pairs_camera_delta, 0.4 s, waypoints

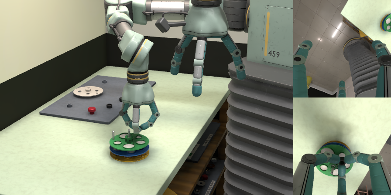R -23 94 1396, 1 94 35, 80 20 -56, 11, tips 0 -14 132, 12 7 132, -12 6 132. L 119 -42 1009, 1 94 34, -70 -24 68, 142, tips 0 82 147, 71 -41 147, -71 -41 147. Base. Camera 1430, -1 -94 -34

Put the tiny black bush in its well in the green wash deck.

R: position x=+0 y=+3 z=-2 rotation rx=-0.5 ry=-0.5 rz=+0.0 grip=-11 thumb thumb_x=+0 thumb_y=+5 thumb_z=-4 index index_x=-7 index_y=-4 index_z=-4 middle middle_x=+6 middle_y=-4 middle_z=-4 | L: position x=+0 y=+0 z=+1 | base forward=+0 left=+0 turn_left=+0.0
